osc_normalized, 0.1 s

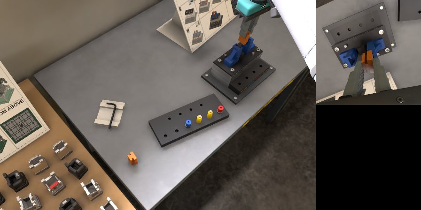R 596 -501 212, 0 1 -100, 35 94 1, 17. Camera 428 200 823, 32 -44 -84, -81 -59 0

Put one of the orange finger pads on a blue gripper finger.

[-0.002, -0.043, -0.022, -0.014, 0.003, 0.040, 1.00]
